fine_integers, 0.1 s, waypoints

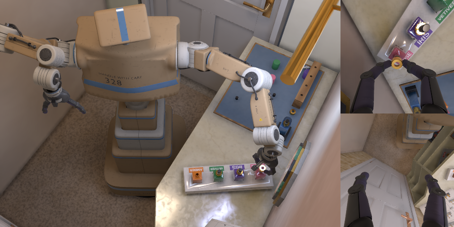R 282 -226 1210, 0 0 -100, 0 100 0, 126, tips 0 -74 146, 0 74 147. L 407 559 961, 0 0 -100, -73 -68 0, 21, tips 0 18 146, 0 -19 146. Base. Camera 1020 223 2571, -47 -3 -88, -2 100 -2
28180,-22567,121000,15,-31405,23,12610,0,-7441,14611,0,7367,14672,40698,55911,96108,28793,-12508,-3,2074,0,1825,14555,0,-1910,14609,0,0,0

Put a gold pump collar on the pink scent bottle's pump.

28158,-22557,121004,12,-31413,11,12610,0,-7436,14613,0,7360,14675,40711,55893,94474,28799,-12576,65,650,0,966,14266,0,-651,14184,5,-1,-1
